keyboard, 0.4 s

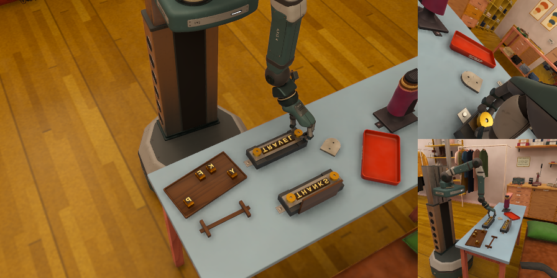R 295 1127 859, 2 100 2, 69 0 -72, 21, tips 10 25 124, 25 60 126, 6 62 124. Camera 1894, -1 80 59, 100 1 0

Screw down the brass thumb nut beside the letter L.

> i4 e8 l5 x17 thumb 2 4 -3 index -1 -1 -1 middle 0 -3 -2
